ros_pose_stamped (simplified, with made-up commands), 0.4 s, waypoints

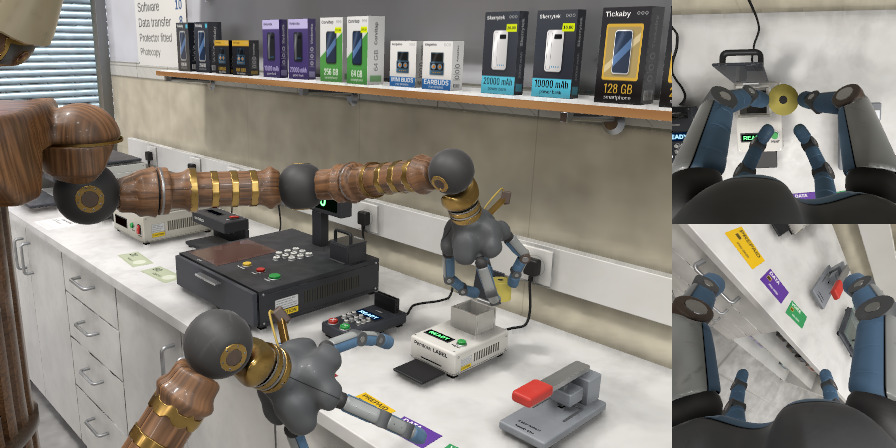R 651 -164 1009, 56 55 -62, 75 -65 10, 195, tips 0 -110 179, 109 0 179, 0 109 179, -109 0 179. L 901 245 1059, 36 32 -88, 93 -9 35, 56, tips 0 40 178, 40 -2 179, 0 -36 177, -35 0 177. Camera 688 -1036 1531, -8 96 -26, 100 8 0
right_pose: {position: {x: 0.6510, y: -0.1640, z: 1.0094}, orientation: {x: -0.808, y: -0.395, z: -0.415, w: 0.138}}
right_gripper: {position: 0.1954}
right_thumb: {thumb_x: 0.0000, thumb_y: -0.1096, thumb_z: 0.1789}
right_index: {index_x: 0.1094, index_y: 0.0000, index_z: 0.1790}
right_middle: {middle_x: 0.0000, middle_y: 0.1094, middle_z: 0.1790}
right_ring: {ring_x: -0.1094, ring_y: 0.0000, ring_z: 0.1790}
left_pose: {position: {x: 0.9007, y: 0.2455, z: 1.0593}, orientation: {x: 0.694, y: 0.675, z: 0.248, w: 0.008}}
left_gripper: {position: 0.0562}
left_thumb: {thumb_x: 0.0000, thumb_y: 0.0396, thumb_z: 0.1782}
left_index: {index_x: 0.0405, index_y: -0.0017, index_z: 0.1786}
left_middle: {middle_x: 0.0000, middle_y: -0.0362, middle_z: 0.1767}
left_ring: {ring_x: -0.0355, ring_y: 0.0000, ring_z: 0.1769}

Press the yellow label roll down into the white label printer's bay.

right_pose: {position: {x: 0.6510, y: -0.1633, z: 1.0099}, orientation: {x: -0.808, y: -0.395, z: -0.415, w: 0.137}}
left_pose: {position: {x: 0.8556, y: 0.2852, z: 1.0441}, orientation: {x: 0.693, y: 0.679, z: 0.243, w: 0.003}}
left_gripper: {position: 0.0534}
left_thumb: {thumb_x: 0.0000, thumb_y: 0.0366, thumb_z: 0.1772}
left_index: {index_x: 0.0357, index_y: 0.0021, index_z: 0.1772}
left_middle: {middle_x: 0.0000, middle_y: -0.0359, middle_z: 0.1766}
left_ring: {ring_x: -0.0360, ring_y: 0.0000, ring_z: 0.1766}
